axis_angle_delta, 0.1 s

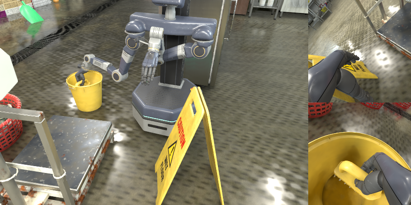R 56 -710 202, 21 15 -97, -4 -99 -16, 0, tips 14 38 122, 18 51 123, 4 48 122, -12 49 122, -30 51 109. L 361 -32 540, 0 0 -100, -100 0 0, 96, tips 15 12 123, 21 -106 124, 4 -106 125, -13 -107 122, -28 -104 102. Camera 1360 320 1108, -78 -24 -57, -31 95 1

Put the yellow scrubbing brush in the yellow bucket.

right position: 0.0 0.1 -4.9; rotation: -0.82 0.44 -0.37 0.4; thumb: 0.2 2.0 -0.8; index: 0.1 -1.4 -0.6; middle: 0.0 0.0 0.0; ring: 0.0 0.0 0.0; little: -0.1 -0.1 0.0
left position: 0.0 0.0 0.0; rotation: -0.71 -0.70 0.03 0.1
